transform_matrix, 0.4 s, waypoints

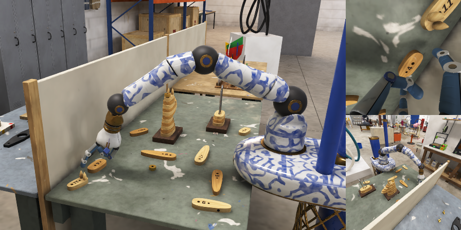R 696 190 34, 31 -5 -95, 94 -16 31, 104, tips 0 27 97, 66 38 147, -67 38 147. Base. Camera 154 1154 627, 26 -90 -35, -96 -28 3
matrix: 0.164 0.938 0.305 0.696 0.986 -0.155 -0.053 0.190 -0.003 0.310 -0.951 0.034; gripper: 0.104; thumb: 0.000 0.027 0.097; index: 0.066 0.038 0.147; middle: -0.067 0.038 0.147
base: 0.000 0.000 0.000

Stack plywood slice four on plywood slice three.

matrix: 0.163 0.937 0.308 0.696 0.987 -0.153 -0.057 0.192 -0.007 0.313 -0.950 0.009; thumb: 0.000 0.027 0.098; index: 0.067 0.038 0.147; middle: -0.067 0.038 0.148
